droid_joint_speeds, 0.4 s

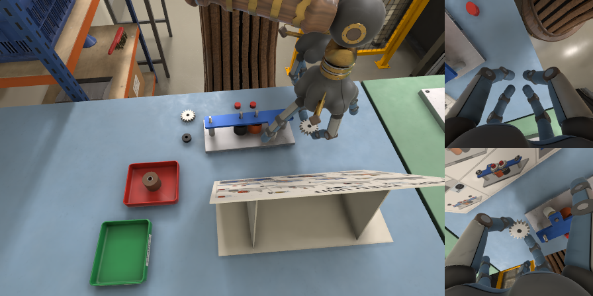R joints 26 43 -87 80 42 -84 -130, 632 -11 109, 1 0 -100, -100 -10 -1, 41, tips 0 -29 179, 129 0 170, 0 32 178, -129 0 171. L joints 5 -7 -27 105 -3 -98 29, 452 69 78, 0 -1 -100, -99 -14 0, 32, tips 0 26 179, 26 0 179, 0 -26 178, -26 0 179. Torso joints 662. Base. Camera 961 -308 630, -52 9 -85, 22 97 -3

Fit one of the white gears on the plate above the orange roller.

[0.75, 0.15, -0.61, 0.69, 0.10, -0.05, 0.04, 0.86, 0.000, 0.000, 0.000, -0.021, 0.000, 0.011, 0.000, 0.000, 0.000, 0.016, 0.000, 0.009, 0.00, 0.00, 0.00, -0.01, 0.00, 0.01, 0.00, 0.84, 0.000, 0.000, 0.000, 0.000, 0.000, 0.000, 0.000, 0.000, 0.000, 0.000, 0.000, 0.000, 0.003, 0.000, 0.000, 0.000]
